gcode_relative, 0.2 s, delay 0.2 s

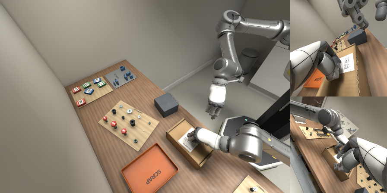R 696 74 160, 11 19 -98, 56 80 22, 10, tips 16 32 134, 16 68 135, 7 47 80, -11 43 71. L 815 141 84, 29 -26 -92, -68 63 -39, 0, tips 23 -48 86, 17 -63 137, 7 -47 81, -11 -44 72. Base. Camera 1050 384 748, -6 -65 -75, -98 18 -8

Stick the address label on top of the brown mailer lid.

T1 G91 G1 X-1.1 Y-0.4 Z0.9 A0.0 B0.0 C0.0 S9.5
T2 G91 G1 X-4.5 Y-13.3 Z-0.1
T2 M100 (index) 0.6 2.8 -0.7
